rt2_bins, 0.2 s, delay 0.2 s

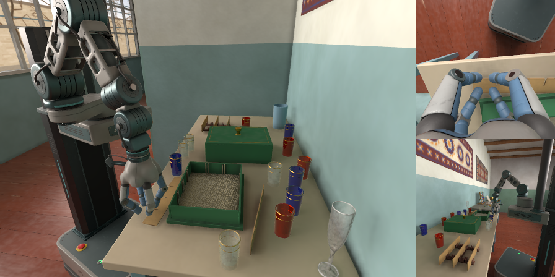R 464 -156 38, 0 0 -100, 43 90 0, 28, tips 0 -24 157, 23 0 157, 0 24 158, -23 0 157. Base. Camera 933 -508 481, -52 76 -39, 83 56 -2

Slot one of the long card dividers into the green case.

0 130 129 122 128 128 125 209 128 128 128 128 128 128 128 128 128 128 128 128 128 128 128
